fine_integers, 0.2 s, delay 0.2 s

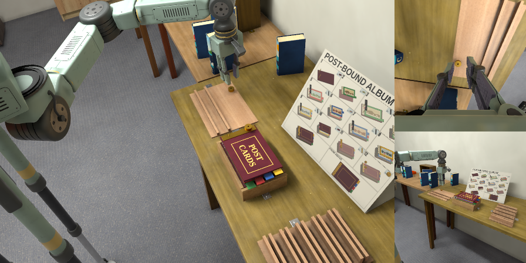R 785 24 90, 0 0 -100, -100 6 0, 27. Camera 281 -781 817, 28 65 -71, 84 -53 -15
78542,2372,9014,21543,-22857,54,2713

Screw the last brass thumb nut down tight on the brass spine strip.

79406,4317,7129,25034,-19072,2,2714
